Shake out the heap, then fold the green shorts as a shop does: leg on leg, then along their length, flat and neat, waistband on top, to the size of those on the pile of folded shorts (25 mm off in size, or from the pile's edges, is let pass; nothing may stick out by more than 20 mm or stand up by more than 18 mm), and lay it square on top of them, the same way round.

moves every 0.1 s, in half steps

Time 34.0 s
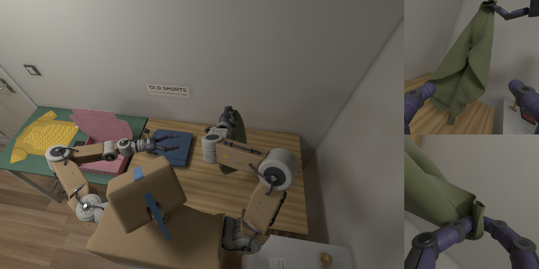C553 R521684412529542586472418550001t500496645i500514647e543641323 L456722406599503513513458410089t500553646i500448647e337702374

hold
hold
hold
hold
hold
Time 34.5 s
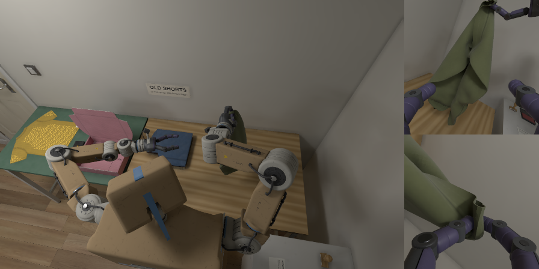C553 R521684412529542586472418550001t500496645i500514647e543641323 L456722406599503513513458410089t500553646i500448647e337702374

hold
hold
hold
hold
hold
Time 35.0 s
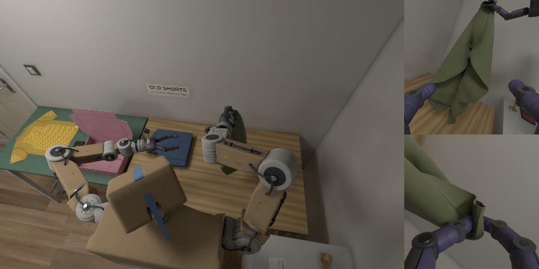C553 R521684412529542586472418550001t500496645i500514647e543641323 L456722406599503513513458410089t500553646i500448647e337702374

hold
hold
hold
hold
hold
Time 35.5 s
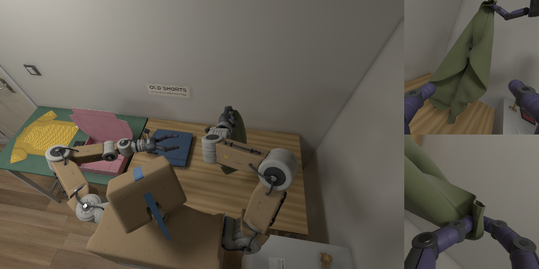C553 R521684412529542586472418550001t500496645i500514647e543641323 L456722406599503513513458410089t500553646i500448647e337702374

hold
hold
hold
hold
hold
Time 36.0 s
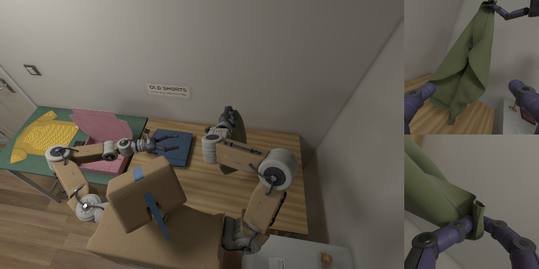C553 R521684412529542586472418550001t500496645i500514647e543641323 L456722406599503513513458410089t500553646i500448647e337702374

hold
hold
hold
hold
hold
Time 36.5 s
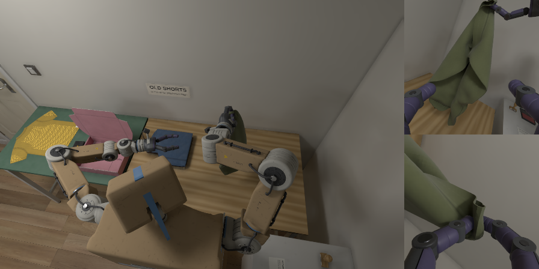C553 R521684412529542586472418550001t500496645i500514647e543641323 L456722406599503513513458410089t500553646i500448647e337702374

hold
hold
hold
hold
hold
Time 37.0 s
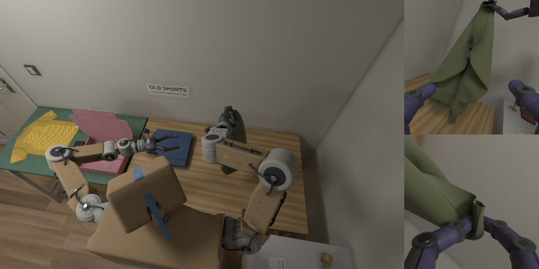C553 R521684412529542586472418550001t500496645i500514647e543641323 L456722406599503513513458410089t500553646i500448647e337702374

hold
hold
hold
L497502501489502495500t500487500i500509500
R502496496 L493508506476504489500t500485500i500511500
R499492497 L492510507471504487500i500511500
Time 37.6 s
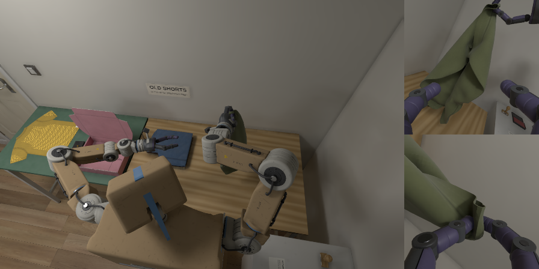C553 R521683412529542586472418550001t500496645i500514647e543641323 L455723407599500511509447415069t500541646i500456647e337704374

R495490498 L493508506471504487500i500511500
R493488497 L493508506470504484500i500510500
R493486497 L493508506472504485500t500497500i500505500
R492484498 L493508506472502485500t500496500i500504500
R490484498 L493508506472502485500t500499500i500501500
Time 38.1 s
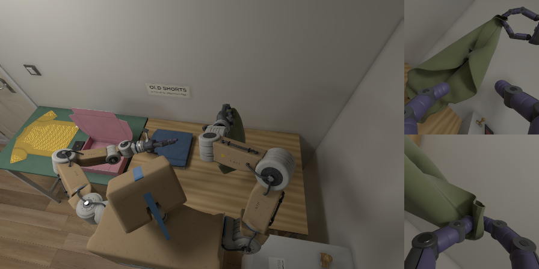C553 R518680413529542586472418550001t500496645i500514647e540640323 L452726409599488510497424435054t500536646i500466647e338712375

R489482499 L493508506471504487500t500494499i500512498
R487480499 L495508506471504487500t500499500i500502500
R487480499 L495510506471502487500t500492499i500511498
R486478498 L493510506472502485500t500500501i500495500
R485476500 L493506506474502486500t500501500
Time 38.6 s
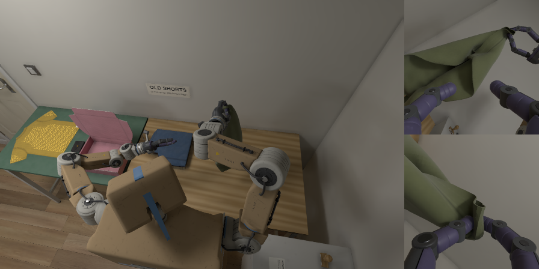C553 R514676414529542586472418550001t500496645i500514647e537640322 L450728412597479511486411456043t500531646i500472646e339717375

R485476500 L493508506472504485500
R485476500 L493508506472504485500
R485476500e475496497 L493508506471504487500
R486478498 L493508506471502487500
R486478498 L493508506472502485500
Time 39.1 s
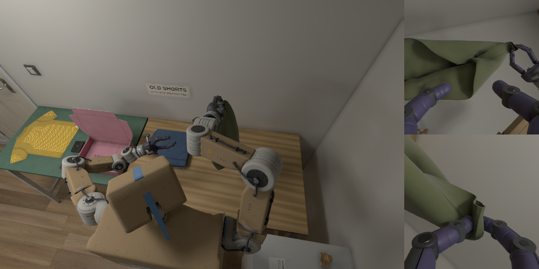C553 R510670414529542586472418550001t500496645i500514647e531639321 L448731414594470515473405482050t500534646i500467646e341724374

R487478499 L496508505472502485500e512520503
R487478499 L496508505471504487500e513522501
R487480499 L493508506471504487500e508524497
R489482499 L494508504472504485500e508526497
R492484498501500498500 L505502498476508485500t500493499i500511499
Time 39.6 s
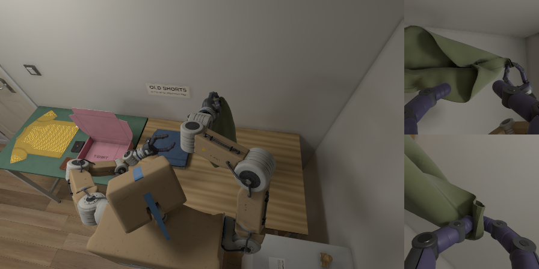C553 R506666415529542586472418550001t500496645i500514647e527638321 L446734416590462520460409509050t500534646i500467646e343730374

R495486498 L519498493478514486500t500497500i500503500
R495488498 L524498491479516484500t500489498i500516497
R496490498 L522498490479516484500t500502501i500497501
R497492497 L520498489479516484500t500503501
L520496489479516484500
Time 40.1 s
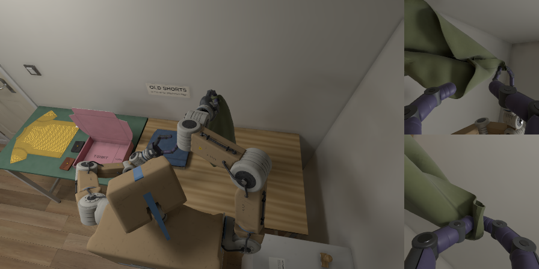C553 R504664416529542586472418550001t500496645i500514647e524638321 L451734415587452515450420533042t500530646i500472646e349738375

L522498490481516485500
R502496496 L523498488479516484500
L522496490479516484500
L523496488480518482500
L523498488480518482500
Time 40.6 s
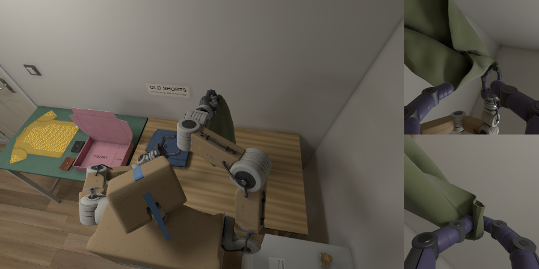C553 R504664416529542586472418550001t500496645i500514647e524638321 L456733412580442512446437556045t500531646i500470647e358746375

L522498490479516484500
L522496490479516484500
L523496488481516485500
L523498488479516484500
L522498490479516484500
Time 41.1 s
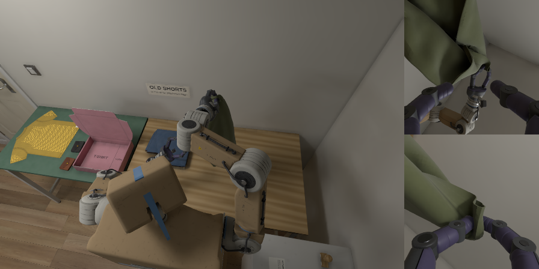C553 R504664416529542586472418550001t500496645i500514647e524638321 L462733411573433512449458575045t500531646i500470647e367755373

L520498489481516485500
L521496488479516484500
L523496488479516484500
L523496488479518484500
L520498489479516484500
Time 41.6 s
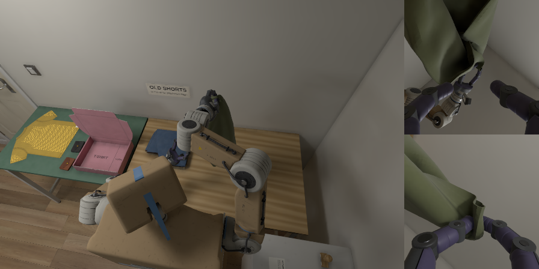C553 R504664416529542586472418550001t500496645i500514647e524638321 L467733408564425515457481588045t500531646i500470647e378762368

L520498489481516485500
L521496488479516484500
L520496489481516485500
L512496492489510491500
hold
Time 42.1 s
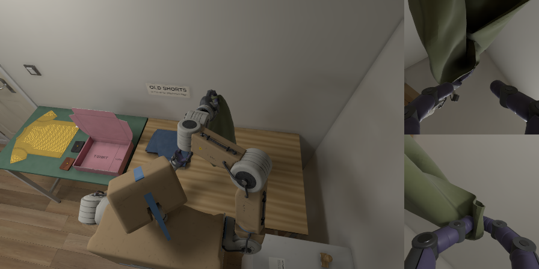C553 R504664416529542586472418550001t500496645i500514647e524638321 L471733407557420519467499595045t500531646i500470647e387767363

hold
hold
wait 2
L502496496
hold
hold
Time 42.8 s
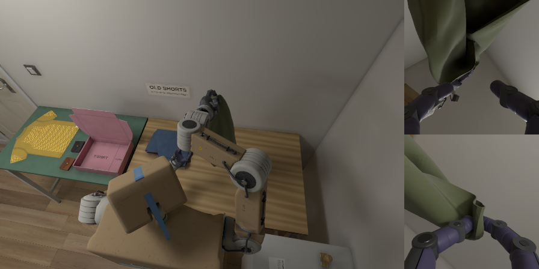C553 R504664416529542586472418550001t500496645i500514647e524638321 L472733407557420519467499594045t500531646i500470647e387767363

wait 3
L503492499t500496500i500504500
L508484502t500495500i500505500
L517474506499502497500t500495500i500505500
L524468509t500499500i500501500
L532460512501502498500t500491498i500512497
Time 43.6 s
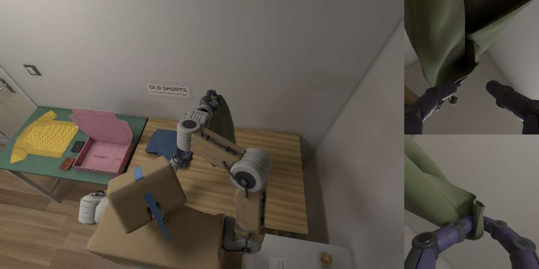C553 R504664416529542586472418550001t500496645i500514647e524638321 L476727409556419519468500595035t500526646i500474647e391764366

L535454514502502496500t500499500i500502500
L536452517t500490497i500514496
L536452517499502497500t500502501i500497501
L532458512499502497500
R500496496 L526462510501502498500
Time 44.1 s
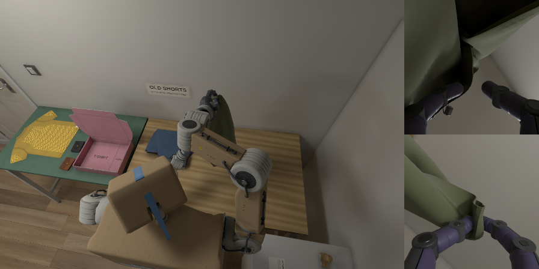C553 R504664416529542586472418550001t500496645i500514647e524638321 L484717413554418517470500595025t500522646i500480646e399761369

L518472508501500498500
L512482503
hold
hold
hold
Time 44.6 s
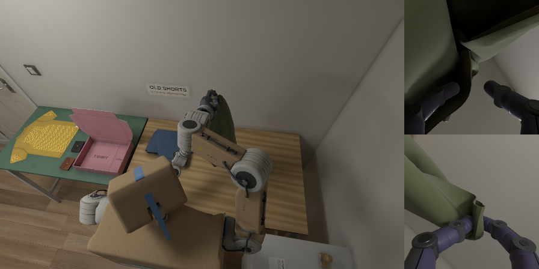C553 R505664416529542586472418550001t500496645i500514647e524638321 L487713415553417517470500595029t500523646i500477646e403759370

hold
hold
L499496497
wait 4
L505490498t500499500i500501500
L511482501
L513476501
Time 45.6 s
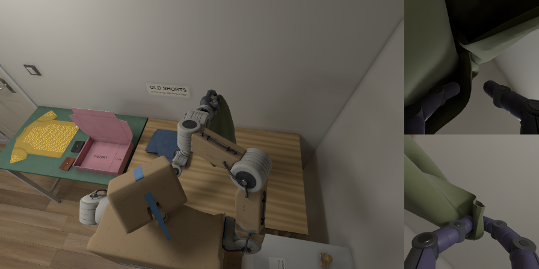C553 R504664416529542586472418550001t500496645i500514647e524638321 L489711415553417517470500595028t500522646i500478646e404758371

L513476501
L513478501
L513478501
L511478501
L512478499
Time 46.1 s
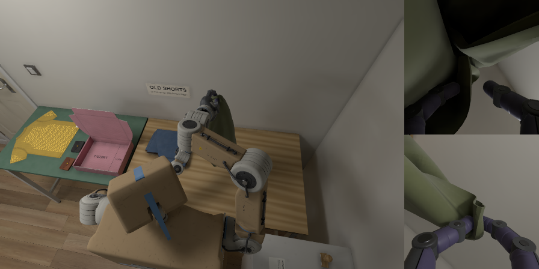C553 R505664416529542586472418550001t500496645i500514647e524638321 L492705416553417517470500595028t500522646i500478646e407755372

L513478501
L513480501
L507486499
hold
hold
Lt500495500i500504500
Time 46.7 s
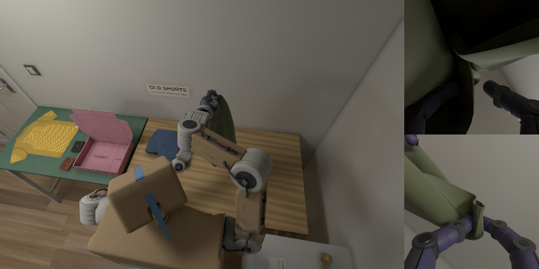C553 R505664416529542586472418550001t500496645i500514647e524638321 L495702417553417517470500595028t500522646i500478646e409753373

hold
Lt500495500i500504500
Lt500495500i500504500
Lt500495500i500504500
Lt500495500i500504500
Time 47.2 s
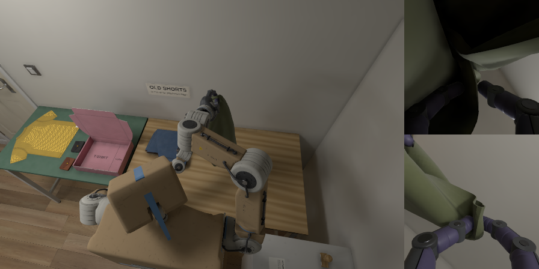C553 R505664416529542586472418550001t500496645i500514647e524638321 L495702417553417517470500595013t500514646i500484646e409753373

Lt500495500i500504500
Lt500495500i500504500
Lt500495500i500504500
Lt500495500i500504500
Lt500495500i500505500
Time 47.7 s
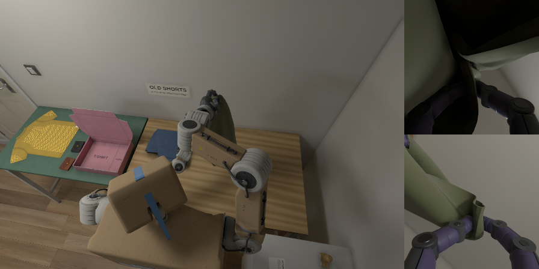C553 R505664416529542586472418550001t500496645i500514647e524638321 L495702417553417517470500595002t500507646i500488647e409753373

Lt500494500i500505500
Lt500494499i500506499
Lt500497499i500503499
Lt500485492i500521490
Lt500474484i500537478
Lt500467477i500546466
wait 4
R506502496500498500500 L489486495504494511500e467484524
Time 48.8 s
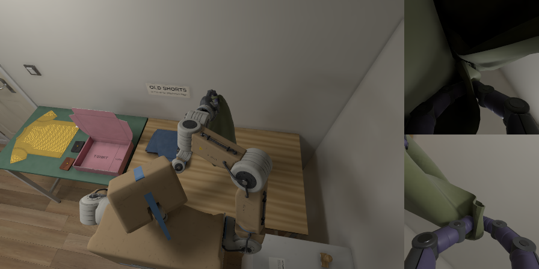C553 R505664416529542586472418550001t500496645i500514647e524638321 L495702417553417517470500595000t500505647i500489647e409753373

R511506494 L479478493506488520500e433472542
R514508493500496500500 L475478493506486525500
R512508492 L476478491506486525500
R514508493500496500500 L476478491508486526500
R516508494 L477478492508486526500
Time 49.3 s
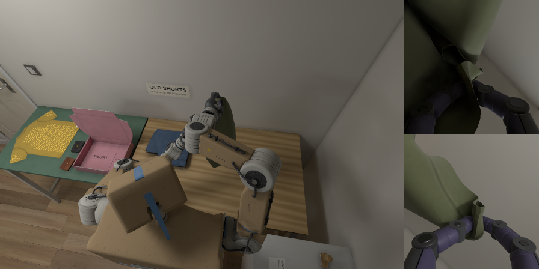C553 R508667415526542587470418549001t500496645i500514647e531638321 L489698416568429521459488591000t500505647i500489647e389745383

R517508492500496500500 L477478492508486526500
R517508492 L477476492506486525500
R516508494500496500500 L478476490506486525500
R514508493 L480476491506486525500
R514508493500496500500 L485474493510486527500
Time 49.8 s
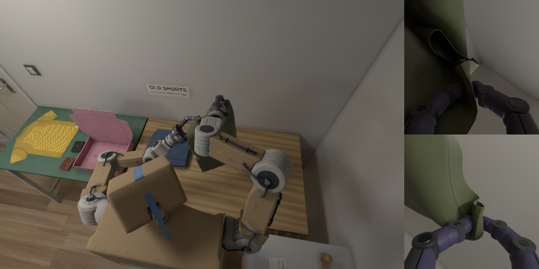C553 R512670414523542588469418548001t500496645i500514647e538639320 L484693415579445527452472583000t500505647i500489647e373734387

R511506494499494502500 L493474497514488526500
R509504495499494502500 L496474498517488525500
R509504495500494500500 L497474497517486525500
R509506495501492498500 L495472496514486526500
R509506495500492500500 L495472496514488526500
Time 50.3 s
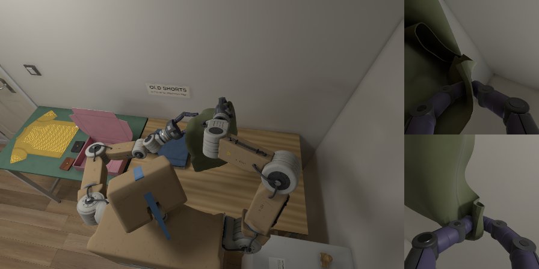C553 R515672414518542589466418546001t500496645i500514647e545640320 L482687415587461531452449571000t500504647i500489647e366720389

R509504495500494500500 L498474495514488526500e485434504
R509504495500494500500 L497474497516488527500
R510506493500494500500 L497472497516488527500
R510506493500492500500 L497472497515486525500
R509504495500492500500 L497474497515486525500
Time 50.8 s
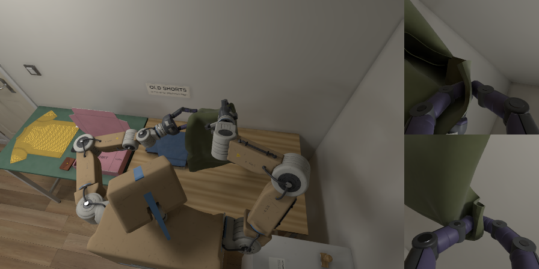C553 R517674413512542590463418544001t500496645i500514647e551643319 L482681415590477537458429557000t500504647i500489647e362704389

R509504495500494500500 L498474495514486526500
R509506495500494500500e520506496 L497474497514486526500
R509506495500494500500 L495474496514488526500
R504502495500494500500 L498474495513492526500
R502502496500492500500e524516511 L502474496511494525500
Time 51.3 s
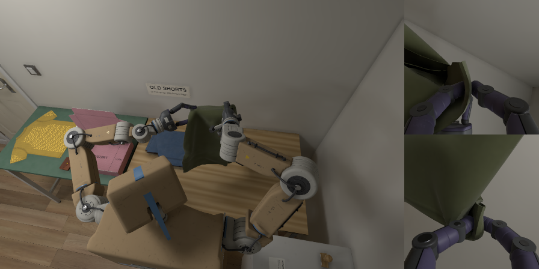C553 R519676413506543590461418542001t500497645i500514647e557644317 L481676415589492545471414542000t500504647i500489647e362687387

R501500498500492500500e526520514 L502474496511494525500
R501500498500492500500e523520513 L502476496511494525500
R500500496501492498500 L502476495510494522500
R500500496501492498500 L502474495510496522500
R499500497500492500500 L502474495511496525500
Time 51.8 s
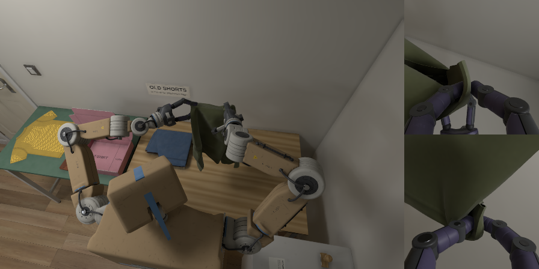C553 R519677413500542591458418538001t500497645i500514647e562648319 L482670415587506549488406532000t500504647i500489647e366673382

R499500497500492500500 L502476496511494525500
R499502497500492500500 L502476495512494523500
R499502497500492500500 L501476494512496523500e521454472
R499500497500492500500 L501476494510496522500
R499500497500492500500 L500474496510494522500
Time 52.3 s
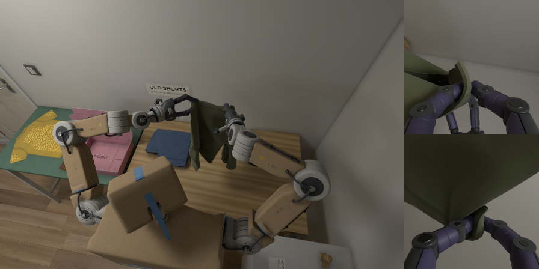C553 R518678413493543590455418535001t500497645i500514647e566651319 L483665414582519554508403522000t500504647i500489647e371660375

R499502497500492500500 L500474496512494523500
R499502497500492500500 L500476496510496522500
L499484497505496513500
L497490497
R501500498501500498500
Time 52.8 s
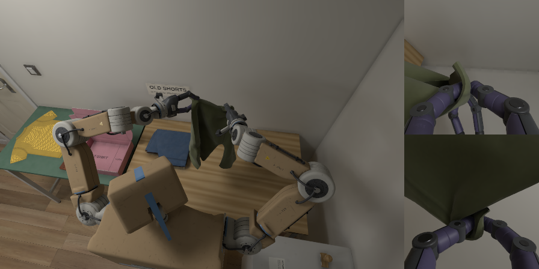C553 R518678413488542590454417533001t500497645i500514647e569653319 L484662414576528558522404517000t500504647i500489647e377654370

hold
hold
hold
hold
hold
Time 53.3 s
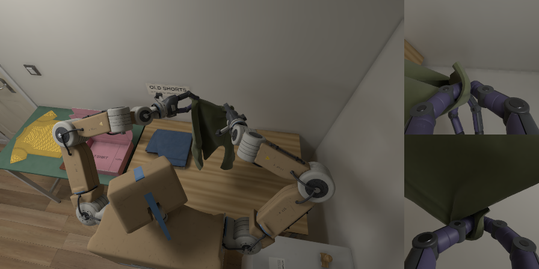C553 R518678413488542590454417532001t500497645i500514647e570653319 L484662414576528558522404517000t500504647i500489647e377653370

R492496498t500525483i500457471
R487494500t500513491i500470484
R487494499t500487500i500500497
Rt500473501i500519499
Rt500469501i500523499
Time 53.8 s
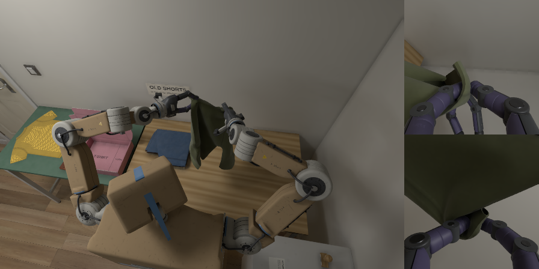C553 R516678413488542590453418533026t500478646i500521646e568652319 L483661414576527558522404517000t500504647i500489647e377653370

Rt500474500i500522500
Rt500492500i500508500
Rt500501500i500501500
hold
Rt500503500 L497496497
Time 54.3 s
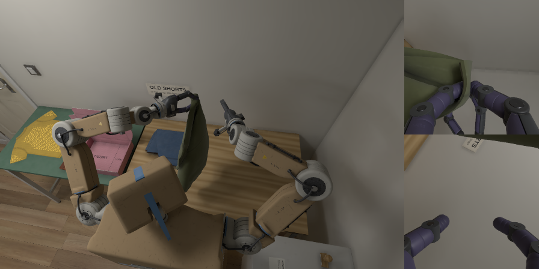C553 R516678413488542590453418533052t500465646i500534646e568652319 L484661414576527558522404517000t500504647i500489647e377654370

hold
hold
hold
R502496495t500495500i500504500
R523494480502492496500
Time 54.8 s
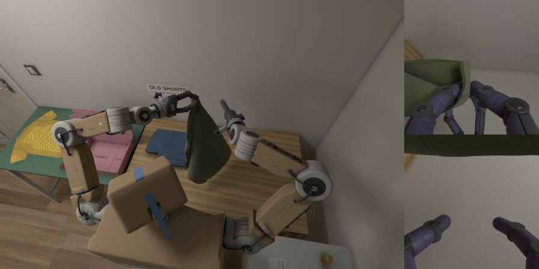C553 R516678413488542590453418533052t500466646i500534646e568652319 L483661414577527558522404517000t500504647i500489647e377654370

R543492463501484494500
R555492452501482494500
R557492451502482492500
R556492455502482492500
R552496458502480492500e552564469
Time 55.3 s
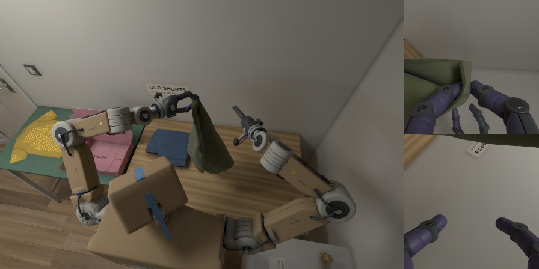C553 R530676402477542588444421523059t500462646i500537646e584665307 L484661414577527558522404516000t500504647i500489647e377654370

R538518469503480488500e546568481
R524544482507480485500
R518558489509478484500
R516558490511476485500
R518558489509476484500
